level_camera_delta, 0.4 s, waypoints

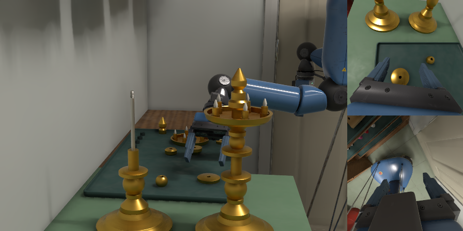R 496 388 1793, 0 100 0, 49 0 87, 94. L 79 377 1169, -24 71 -67, -94 0 34, 80. Base. Camera 1230, 0 22 98, 100 0 0

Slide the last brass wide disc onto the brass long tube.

R500500500 L512510517500499500500
